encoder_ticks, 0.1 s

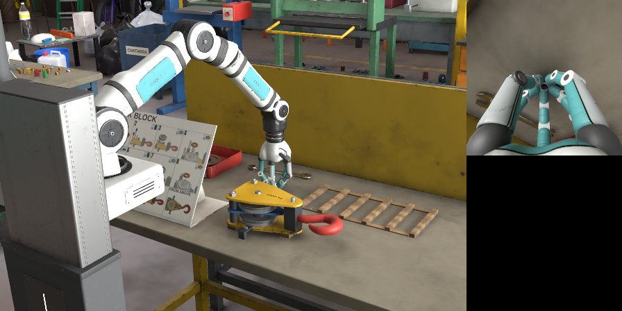R joints 10 56 80 0 44 -100, 677 -106 14, 0 0 -100, 0 100 0, 16, tips 0 -16 146, 16 -6 146, 9 14 146, -9 12 145, -15 -5 145. Torso joints 697. Base. Camera -907 -1144 833, 74 57 -35, 59 -80 -4
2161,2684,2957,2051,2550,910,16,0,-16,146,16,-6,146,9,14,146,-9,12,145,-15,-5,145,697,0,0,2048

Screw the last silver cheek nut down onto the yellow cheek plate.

2161,2684,2957,2051,2550,909,1,0,-9,143,8,-3,142,4,5,141,-4,5,141,-8,-3,141,697,0,0,2048
